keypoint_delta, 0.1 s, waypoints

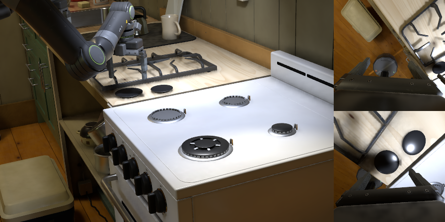R -166 532 1766, 0 100 0, 93 0 -37, 110. L -439 427 2004, 0 100 0, 92 0 -39, 110. Camera 606, -2 35 94, 100 7 0

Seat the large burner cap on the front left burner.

R498508508502501503499501497 L500500499501500501501500501
